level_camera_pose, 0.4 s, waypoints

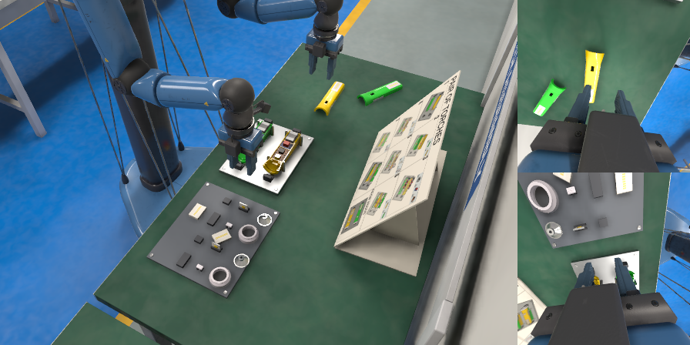R -58 858 771, 1 100 0, -87 0 49, 40. L 168 839 1122, 0 100 0, -88 0 48, 46. Base. Camera 940, -2 75 66, 100 2 0
R485715443501600500413500549040 L542710531500600500412500548046 B500500500

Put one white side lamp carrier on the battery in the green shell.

R456719419500600500413500549040
